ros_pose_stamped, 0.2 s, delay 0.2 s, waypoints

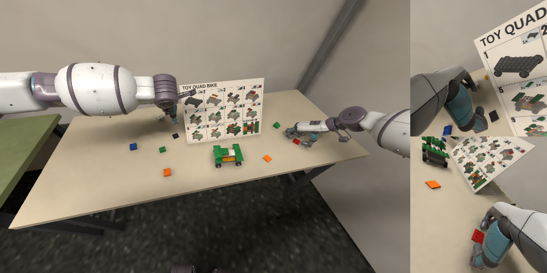R 733 -444 1, 0 -1 -100, 56 83 -1, 26, tips 24 26 133, 25 90 135, 9 55 93. L 705 230 136, 1 0 -100, -81 -58 -1, 26, tips 24 -26 133, 25 -90 135, 9 -55 93. Base. Head 6 51. Camera 218 8 606, 63 7 -77, 11 -99 0
right_pose: {position: {x: 0.7326, y: -0.4445, z: 0.0005}, orientation: {x: 0.292, y: 0.956, z: -0.004, w: 0.002}}
right_gripper: {position: 0.0260}
right_thumb: {thumb_x: 0.0241, thumb_y: 0.0258, thumb_z: 0.1332}
right_index: {index_x: 0.0249, index_y: 0.0897, index_z: 0.1352}
right_middle: {middle_x: 0.0088, middle_y: 0.0548, middle_z: 0.0925}
left_pose: {position: {x: 0.7046, y: 0.2299, z: 0.1355}, orientation: {x: -0.890, y: 0.456, z: -0.006, w: 0.001}}
left_gripper: {position: 0.0261}
left_thumb: {thumb_x: 0.0243, thumb_y: -0.0259, thumb_z: 0.1331}
left_index: {index_x: 0.0250, index_y: -0.0900, index_z: 0.1348}
left_middle: {middle_x: 0.0089, middle_y: -0.0548, middle_z: 0.0926}
base: {forward: 0.0000, left: 0.0000, turn_left: 0.000}
head: {pan: 0.109, tilt: 0.885}

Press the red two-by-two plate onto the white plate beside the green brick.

right_pose: {position: {x: 0.7326, y: -0.4445, z: -0.0015}, orientation: {x: 0.292, y: 0.956, z: -0.004, w: 0.003}}
right_gripper: {position: 0.0185}
right_thumb: {thumb_x: 0.0241, thumb_y: 0.0308, thumb_z: 0.1332}
right_index: {index_x: 0.0255, index_y: 0.0844, index_z: 0.1351}
right_middle: {middle_x: 0.0088, middle_y: 0.0548, middle_z: 0.0926}
left_pose: {position: {x: 0.7054, y: 0.2307, z: 0.1356}, orientation: {x: -0.890, y: 0.456, z: -0.006, w: 0.001}}
left_gripper: {position: 0.0274}
left_thumb: {thumb_x: 0.0234, thumb_y: -0.0254, thumb_z: 0.1329}
left_index: {index_x: 0.0250, index_y: -0.0896, index_z: 0.1348}
left_middle: {middle_x: 0.0089, middle_y: -0.0550, middle_z: 0.0920}
head: {pan: 0.102, tilt: 0.886}
